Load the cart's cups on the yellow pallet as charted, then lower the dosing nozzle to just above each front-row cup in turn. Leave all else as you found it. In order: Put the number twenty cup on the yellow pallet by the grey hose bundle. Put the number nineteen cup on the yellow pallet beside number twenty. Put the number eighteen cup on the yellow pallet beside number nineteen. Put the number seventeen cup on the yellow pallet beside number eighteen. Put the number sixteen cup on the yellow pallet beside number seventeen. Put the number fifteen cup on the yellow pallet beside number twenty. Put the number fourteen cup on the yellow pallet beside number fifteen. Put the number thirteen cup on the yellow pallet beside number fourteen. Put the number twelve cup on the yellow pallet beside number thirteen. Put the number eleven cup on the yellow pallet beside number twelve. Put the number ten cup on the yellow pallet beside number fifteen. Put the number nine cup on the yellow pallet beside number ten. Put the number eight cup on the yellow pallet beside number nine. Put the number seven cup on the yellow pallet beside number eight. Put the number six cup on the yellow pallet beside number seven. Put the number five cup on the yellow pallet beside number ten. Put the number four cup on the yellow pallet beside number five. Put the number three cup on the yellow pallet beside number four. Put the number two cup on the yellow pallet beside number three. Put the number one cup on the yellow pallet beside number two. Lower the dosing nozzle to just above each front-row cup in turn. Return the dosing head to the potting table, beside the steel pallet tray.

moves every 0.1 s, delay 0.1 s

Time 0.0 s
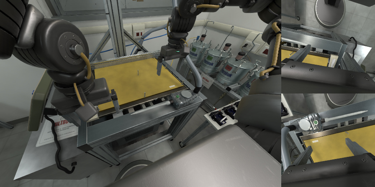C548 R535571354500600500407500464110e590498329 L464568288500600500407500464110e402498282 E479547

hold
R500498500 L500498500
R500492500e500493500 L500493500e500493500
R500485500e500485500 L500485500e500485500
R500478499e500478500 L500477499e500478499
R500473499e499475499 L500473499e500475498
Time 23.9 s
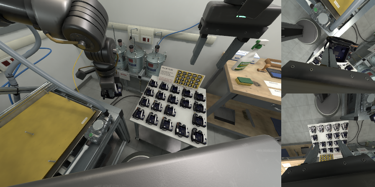C552 R545540309500600500404500527062e604472280 L463588319491600498483500599002e413499303 E491551

hold
hold
L490498495500501500500e492492493
L478495489500502500500e482485484
L462492481500504500500e465485477
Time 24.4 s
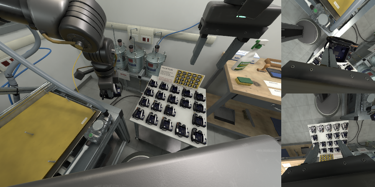C552 R545540309500600500404500528062e603472279 L461588318491600498484500599002e412498302 E491551

L450490474500505500500e452489472
L442489471500506500500e444492466
L438488469500506500500e442494459
L438488469500506500500e442497453
L439487469499507501500e448493445
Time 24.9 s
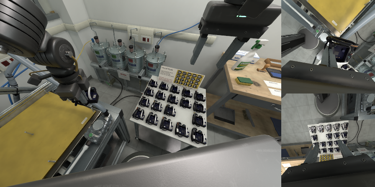C552 R545540309500600500404500527062e604472279 L435583305492600500493499600002e389492287 E491551

L438487469499507501500e451497440
L437488470500506501500e454501435
L435493474500506501500e457509437
L433498481500507501500e460520445
L432505492499507501500e463531458
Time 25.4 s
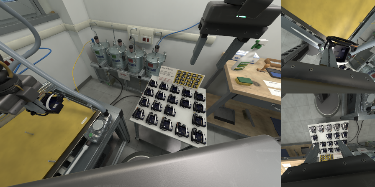C552 R545540309500600500404500527062e604473280 L403578292492600501505499600002e363493257 E491551

L432512502499507501500e470533469
L435520513500507501500e480528481
L438525520500507502500e485524491
L439528524500507502500e488523500
L440529526501506502500e491522505
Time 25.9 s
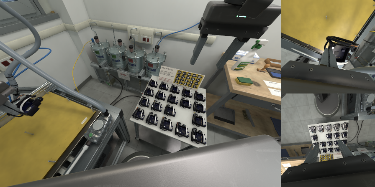C552 R545540309500600500404500527062e604472280 L371587296493600501517500598002e349508242 E491551

L440530527501506502500
L440530527501506501500
L440530527501507501500
L439530527501507502500e498522523
L440529527500506502500e500525529
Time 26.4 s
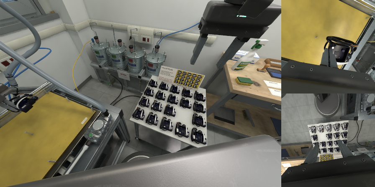C552 R545540309500600500404500527062e604472280 L342602309493600502529500596002e346518248 E491551

L441530527500506501500e503528534
L444532528501507501500e507529541
L450536529501506501500e512534546
L467544531501504502500e516542549
L486551533e520548548
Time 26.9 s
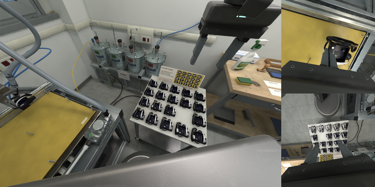C552 R545540309500600500404500528062e604473280 L315619323493600503538500592002e349532267 E491551

L502548538
L511539541
L514527537
L513518529
L508513517
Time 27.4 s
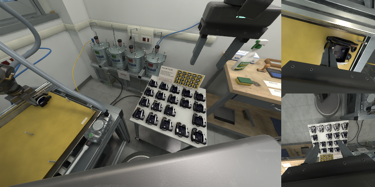C552 R545540309500600500404500527062e604472279 L317638340492600503539500592002e364554291 E491551

L503513507
L500509501
hold
hold
hold
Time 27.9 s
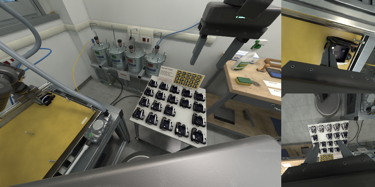C552 R545540309500600500404500527062e603473280 L319641344492600504539500592002e369560297 E491551

L499501501500500500500
hold
hold
hold
hold
L500500500
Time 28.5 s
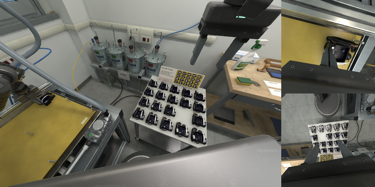C552 R545540309500600500404500527062e604473280 L319641344492600504539500592002e370559296 E491551

hold
hold
hold
L500500500500500500515
L500500500500500500512
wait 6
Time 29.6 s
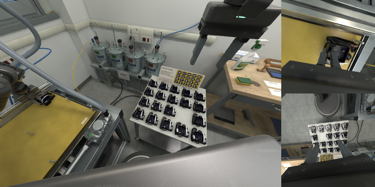C552 R545540309500600500404500527062e604473280 L319641344492600504539500592014e370560296 E491551

hold
L500496499499500500500
L499491497
L495487489
L491484478500500499500
L488476466
L487465460
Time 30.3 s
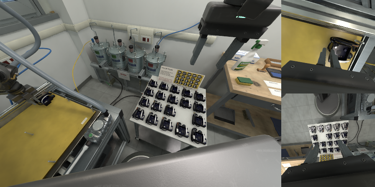C552 R545540309500600500404500527062e603473279 L316637339492600503539501592014e365554292 E490551

L494458459
L507458464
L526466469499499500500e476474448
L542476473499498500500e482479453
L554483473e487481458
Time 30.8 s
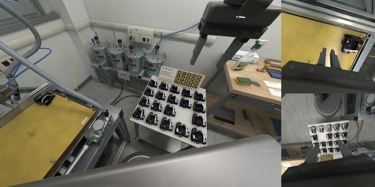C552 R545540309500600500404500527062e604473280 L317618322492600503539500592014e347538265 E491551

L560484472500497499500e490485462
L563485470e494487471
L564486470499497499500e497489479
L565486472498497499500e500486488
L566486476498497498500e504483499
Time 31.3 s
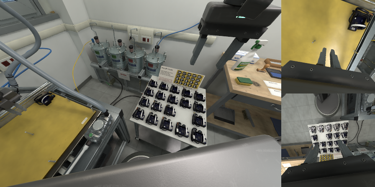C552 R545540309500600500404501527062e604473280 L346610308491599504535500594014e342530247 E491551

L568486483499497498500e510474511
L569487490e516467523
L570487497498497499500e523465537
L570488504498497499500e530467546
L571489512498497499500e537468553
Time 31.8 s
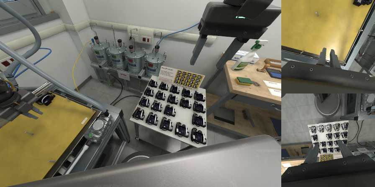C552 R545540309501600500404501528062e604473280 L379602300491600504531499595014e348517254 E491551

L570490516498497498500e543471554
L570490517499497498500e548474552
L570490517499497499500e553477550
L570490517e556480546
L570490518499497499500e558483541
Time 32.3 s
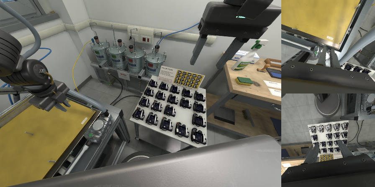C552 R545540309501600500404501527062e604472280 L410597306491600503527500596014e370503279 E491551

L569490518499497499500e560486536
L569490518499497499500e561489532
L566491517e558492526
L562491516500498499500e555495520
L549492513e544497514
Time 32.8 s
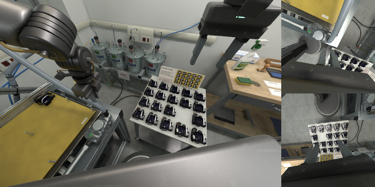C552 R545540309500600500404501528062e604473280 L447592316491600501523501597014e400496296 E491551

L535494509e532498509
L519497505500499499500
hold
L500500500
hold
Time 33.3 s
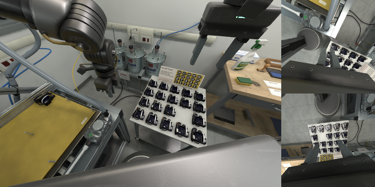C552 R545540309500600500404500528062e603473280 L463589320492600501521501598014e414495301 E490551

hold
B500500498
B500500488
B500500473
L501500500 B500500457
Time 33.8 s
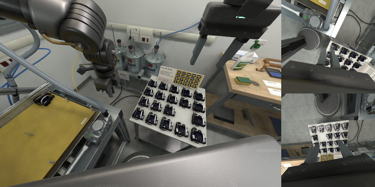C552 R545540309500600500404501527062e604473280 L463589320492600501521501598014e414495301 E491551

R503500499 L503500500 B500500444
B500500437
B500500433
B500500435
B500500441
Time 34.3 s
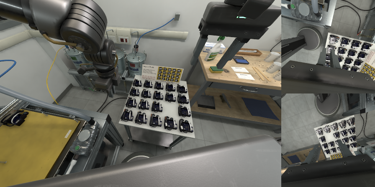C552 R545540309500600500404500528062e604473279 L463589320492600501521501598014e414495301 E490551

B500500451
B500500466
B500500483
L498500500
R497500501 L497500500
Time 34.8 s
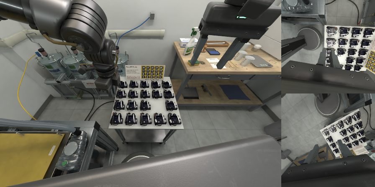C552 R545540309500600500404500527062e603473280 L463589320492600501521501598014e414495301 E490551

hold
R499500500
hold
hold
hold
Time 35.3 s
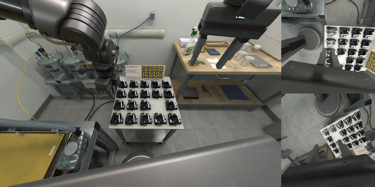C552 R545540309500600500404500528062e604473280 L463589320492600501521501598014e414495301 E491551

hold
L503511500500499500500
L509524499500498500500
L516541499500496500500
L521552500500495500500
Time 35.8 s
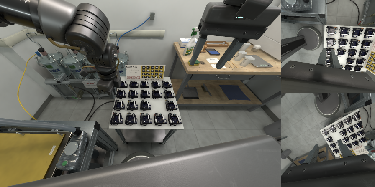C552 R545540309500600500404500527062e604473280 L465594320492600501519501598014e416498303 E491551

L524562500500494500500e530544527
L524565499501494500500e534547524
L524566499501494500500e533551521
L524567498501494500500e532555518
L523568498501494500500e530558514
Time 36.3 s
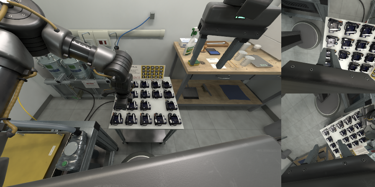C552 R545540309500600500404500527062e604473280 L474620320491600500511501599014e430520315 E491551

L520568499501495500500e529557509
L517565500501497500500e522561505
L514558500e511563501
L509546499501499500500e503557499
L505532499e498544497
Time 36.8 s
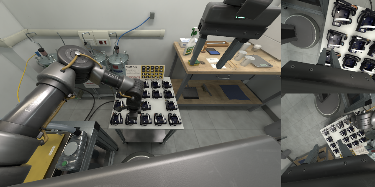C552 R545540309500600500404500528062e603473280 L485656319491600500503500600014e442550320 E491551

L502516500e498523498
hold
hold
hold
L500500500
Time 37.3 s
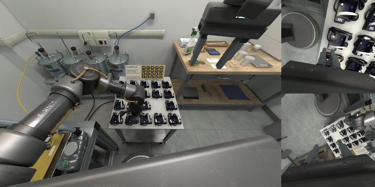C552 R545540309500600500404500527062e604473280 L487665319491600501502500600014e443562319 E491551

L495502501
L486505501499500499500
L480511501
L481517501
L487522501
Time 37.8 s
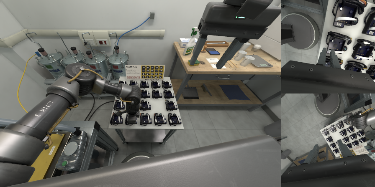C552 R545540309500600500404500527062e604473280 L481668320492600500502500600014e438563319 E490551

L495525500
L499525500e500525495
L501522500e499525494
L500516500500500500486
hold
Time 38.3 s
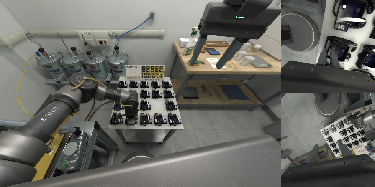C552 R545540309500600500404500528062e603473280 L479679320492600499502501600014e436574317 E490551

hold
hold
hold
hold
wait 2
L500488499
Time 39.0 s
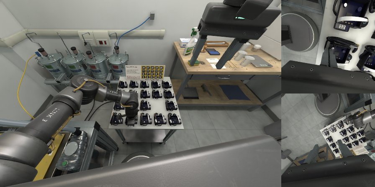C552 R545540309500600500404500527062e604473280 L479681320492600500502501600002e436576317 E491551

L500474499
L500455500
L500443500
L500433501e492448507
L500429500e497434505
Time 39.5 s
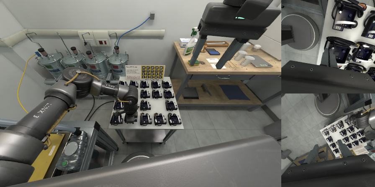C552 R545540309500600500404500527062e604473280 L479665320492600500502500600002e433565319 E491551

L498428500e499427500
L496428499e497424494
L491428499499504500500e489430489
L485429500500508500500
L479431500500512500500
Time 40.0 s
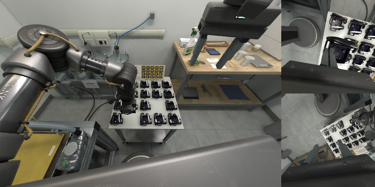C552 R545540309500600500404500527062e603473280 L477629320492600500504500600002e430530318 E491551

L475432500500513501500e474442476
L475436500500513501500e477439470
L478442500500512501500e478447469
L483455500499509500500e482465475
L488469500499506500500
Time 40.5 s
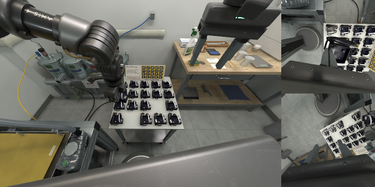C552 R545540309500600500404500528062e604473280 L466597320491600503525499597002e417502306 E491551

L494484501500503500500
L498494501
hold
hold
hold
